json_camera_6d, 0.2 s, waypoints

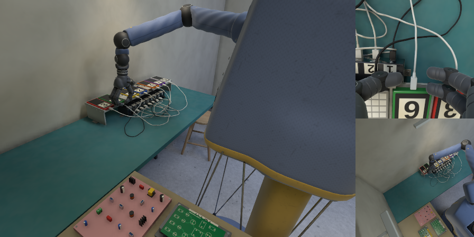R -331 -90 1189, -9 90 42, -50 32 -80, 40, tips 0 -32 160, 15 29 160, -15 31 160. Base. Camera 629, 5 -87 -49
{"arm": {"position": [-0.331, -0.090, 1.189], "rotation": [0.860, 0.285, -0.424, -0.502, 0.318, -0.804], "gripper": 0.040, "thumb": [0.000, -0.032, 0.160], "index": [0.015, 0.029, 0.160], "middle": [-0.015, 0.031, 0.160]}, "base": [0.000, 0.000, 0.000]}

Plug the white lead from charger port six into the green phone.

{"arm": {"position": [-0.317, -0.102, 1.172], "rotation": [0.861, 0.283, -0.424, -0.501, 0.320, -0.804], "gripper": 0.042, "thumb": [0.000, -0.033, 0.160], "index": [0.015, 0.032, 0.160], "middle": [-0.015, 0.032, 0.160]}, "base": [0.000, 0.000, 0.000]}
